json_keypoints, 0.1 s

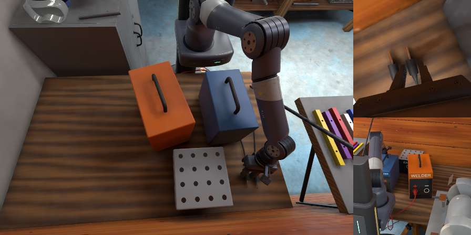R 735 119 17, 31 -16 -94, -22 -97 9, 30. Base. Camera 752 -207 732, -40 7 -91, 11 99 3
{"arm": {"points": [697.8, 138.3, 129.8, 740.6, 143.9, 15.0, 729.6, 95.0, 19.6]}, "base": [0.0, 0.0, 0.000]}

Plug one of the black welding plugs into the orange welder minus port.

{"arm": {"points": [697.6, 138.3, 129.9, 737.2, 129.4, 16.5, 732.7, 109.6, 18.3]}}
